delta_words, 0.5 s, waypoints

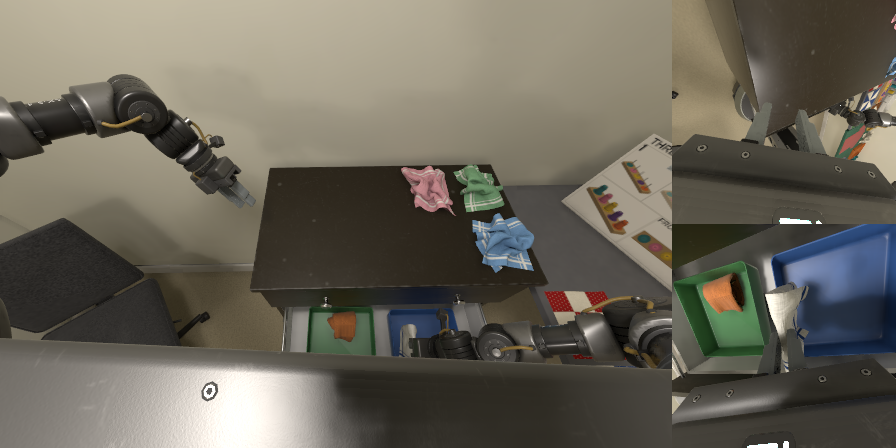R 238 849 116, -21 96 19, 98 21 5, 10. L -233 521 406, 48 86 -15, 83 -50 -26, 35. Base. Camera 1051, 0 84 54, 100 0 0

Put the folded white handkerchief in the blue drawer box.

R right 155 down 49 near 4 tipaway 3 cw 2 tipright 8 close 10 L right 0 B500500500
